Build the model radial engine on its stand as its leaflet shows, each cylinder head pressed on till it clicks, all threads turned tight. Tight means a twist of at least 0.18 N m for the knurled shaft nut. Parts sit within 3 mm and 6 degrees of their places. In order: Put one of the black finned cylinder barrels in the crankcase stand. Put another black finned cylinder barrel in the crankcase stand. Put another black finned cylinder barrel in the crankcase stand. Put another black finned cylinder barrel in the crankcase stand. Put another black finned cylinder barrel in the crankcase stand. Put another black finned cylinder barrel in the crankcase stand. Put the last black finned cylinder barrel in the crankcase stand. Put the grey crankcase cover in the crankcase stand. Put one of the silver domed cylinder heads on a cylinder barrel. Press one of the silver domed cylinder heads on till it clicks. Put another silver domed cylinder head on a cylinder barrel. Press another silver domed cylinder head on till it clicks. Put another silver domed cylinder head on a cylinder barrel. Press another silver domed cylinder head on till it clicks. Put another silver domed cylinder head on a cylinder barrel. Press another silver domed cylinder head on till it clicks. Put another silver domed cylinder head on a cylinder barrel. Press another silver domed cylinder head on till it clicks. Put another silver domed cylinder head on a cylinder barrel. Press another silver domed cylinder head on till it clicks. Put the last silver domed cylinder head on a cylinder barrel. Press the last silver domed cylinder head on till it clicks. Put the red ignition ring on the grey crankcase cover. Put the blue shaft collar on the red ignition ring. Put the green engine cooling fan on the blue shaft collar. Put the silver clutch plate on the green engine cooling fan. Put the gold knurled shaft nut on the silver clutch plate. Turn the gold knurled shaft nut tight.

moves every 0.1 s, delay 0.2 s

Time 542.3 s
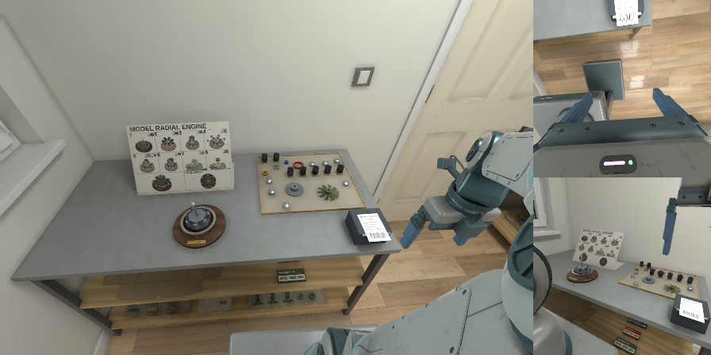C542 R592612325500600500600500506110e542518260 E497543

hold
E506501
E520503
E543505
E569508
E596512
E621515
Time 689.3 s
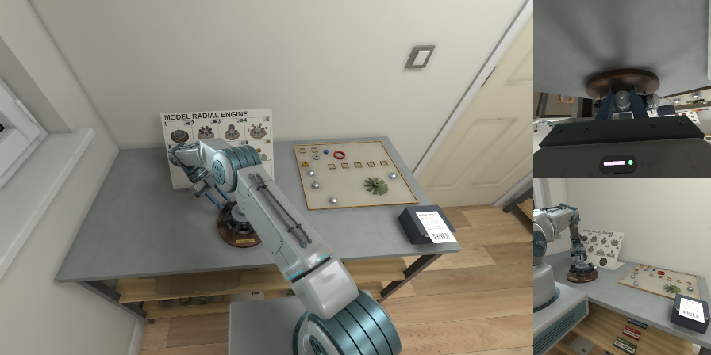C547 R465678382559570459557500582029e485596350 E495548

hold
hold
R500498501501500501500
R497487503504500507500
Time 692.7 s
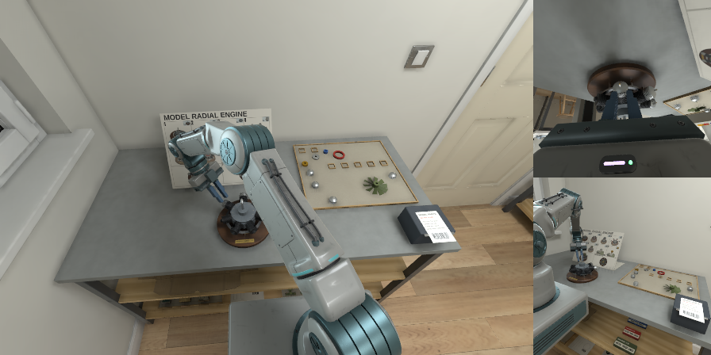C547 R464671383548581467558499582017e492580349 E495548

R541485510512517513504
R551491511513518512500
R555495512512517511500
R558499513511515509500
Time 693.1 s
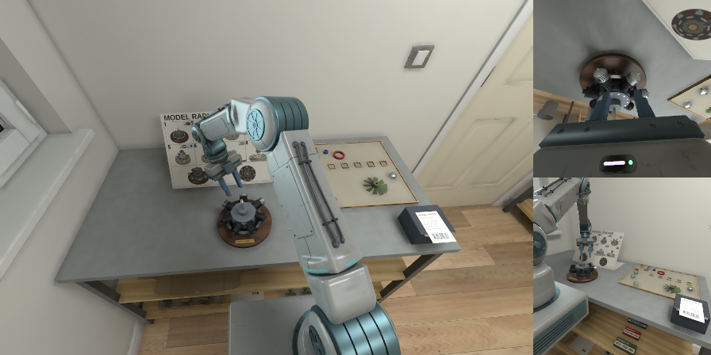C547 R477663387528592472574499568042e507564348 E495548

R559500514511514508500
R560501514512514507500e544479487
R561501514512514507500e542482486
R561501514512514506500e537484486
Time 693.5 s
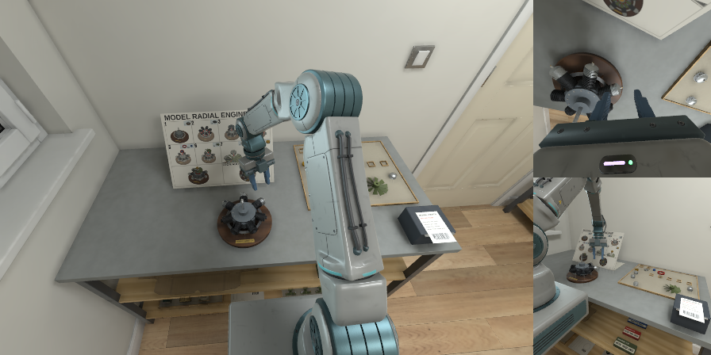C547 R504663394509599485588499548042e530548342 E495548

R560500514513514505500e533486485
R560500514513514505500
R560500514513514504500
R561500514513514503500
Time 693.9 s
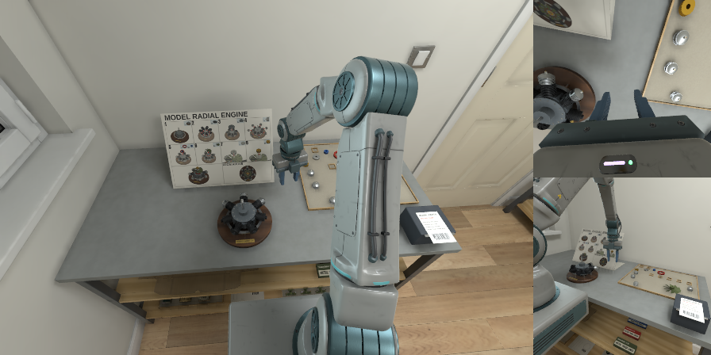C547 R526663399501600500595499531042e542543337 E495548

R561500514514514503500
R562499514514514502500
R562498515514514501500
R561499515514514500500
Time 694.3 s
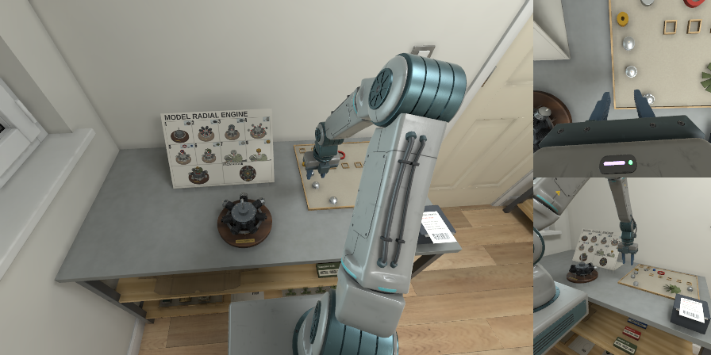C547 R551663404498598520599500511042e554540332 E495548

R562499515514514500500
R563499514514514499500
R564498514514514498500
R563498514514514498500
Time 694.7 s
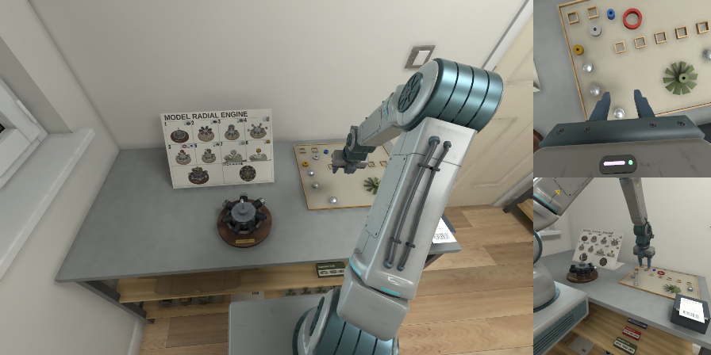C547 R577662410504592538600500491042e564541329 E495548

R564498514514514497500
R564499513513514496500
R563498514513514495500
R558502512513513495500
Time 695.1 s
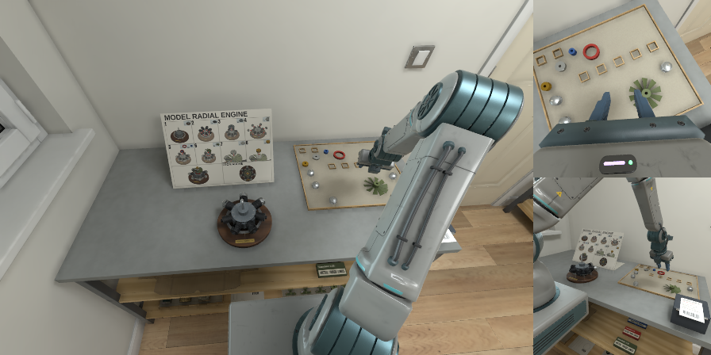C547 R604662416516583553596500471042e573545329 E495548

R551508510511512495500
R539518508509510496500
R527526507507508496500
R520531505506507497500
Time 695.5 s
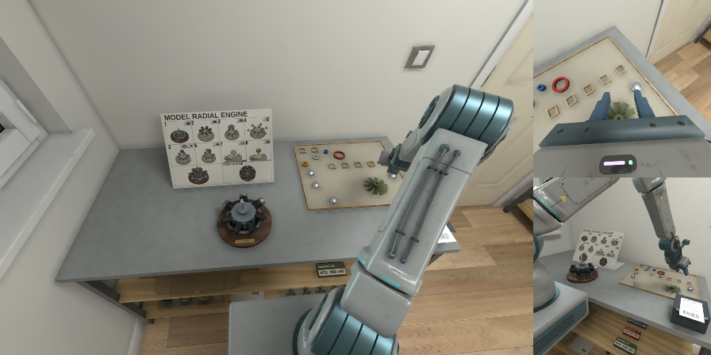C547 R627664420532572561589500454042e578552333 E495548

R515530504505506497500
R511523503504504498500
R507515501502502498500
R504506500501501499500
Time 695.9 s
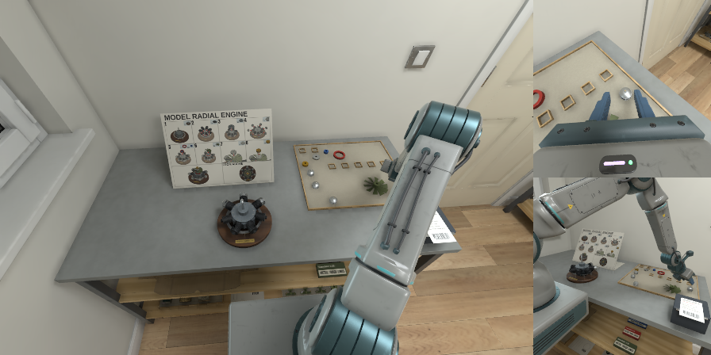C547 R635677422541565564584500446042e580566342 E495548

hold
hold
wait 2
R502505503
R504510506
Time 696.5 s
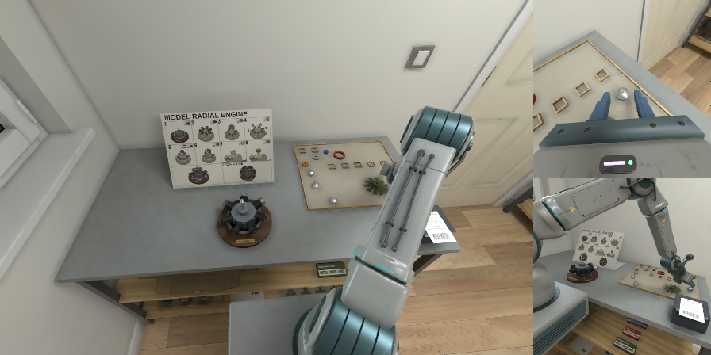C547 R636678422542564564583500445042e581567343 E495548

R507516510
R508517512
R507515509
R504509506
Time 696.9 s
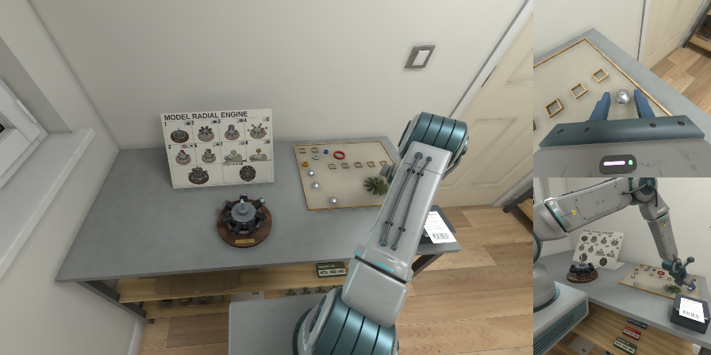C547 R639683425542564564583500445042e582571345 E495548

R502503503
hold
R500500500
R500500499500500500460
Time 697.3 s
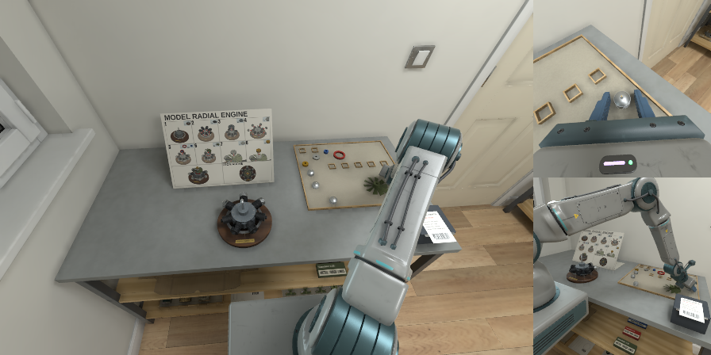C547 R640686427542564564583500445042e583577347 E495548

R500500500500500500460
R500499500500500500463
hold
hold
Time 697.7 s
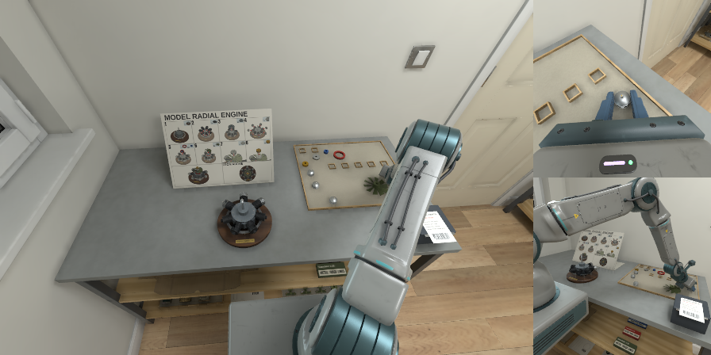C547 R640686427542564564583500445028e583577347 E495548

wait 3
R500498500
R499494500500501500500
R495486498499503501500
R490479495496506503500
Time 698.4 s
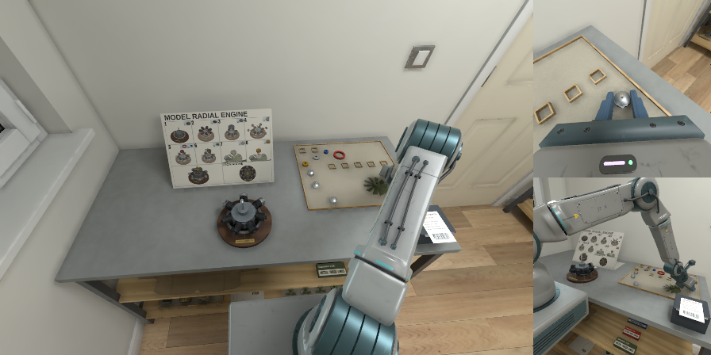C547 R640685427543564564583500444029e583576347 E495548

R479474491492513507500
R469474486488519510500
R457478483487523512500
R449484481487525514500
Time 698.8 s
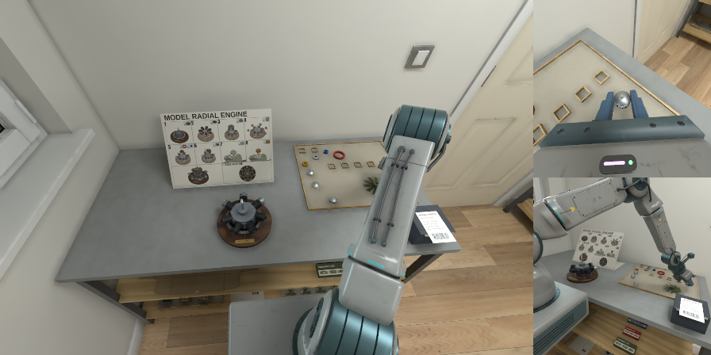C547 R634677424545571553576501435029e574569348 E495548

R443492480488525515500
R438497479489525516500
R436501478491524516500
R434502478492524517500
